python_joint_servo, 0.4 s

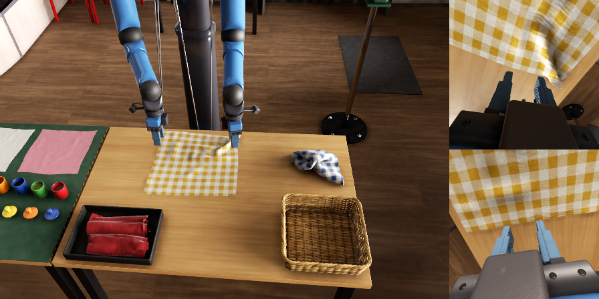R joints -33 -3 90 -2 -83 -65, 380 -28 78, 9 2 -100, 98 15 9, 40. L joints 12 -15 102 0 -87 -81, 336 268 80, 1 0 -100, -93 -36 0, 38. Torso joints 831. Base. Camera 1403 510 1156, -67 -18 -72, -22 97 -3
right.servo_j([-0.581, -0.048, 1.578, -0.036, -1.447, -1.137])
right.gripper.move(0.040)
left.servo_j([0.205, -0.254, 1.780, 0.003, -1.520, -1.409])
left.gripper.move(0.038)
torso.move(0.831)
base.move(0.000, 0.000, 0.000)

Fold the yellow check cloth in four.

right.servo_j([-0.521, 0.104, 1.389, -0.009, -1.476, -1.222])
left.servo_j([0.193, -0.150, 1.665, 0.001, -1.516, -1.575])
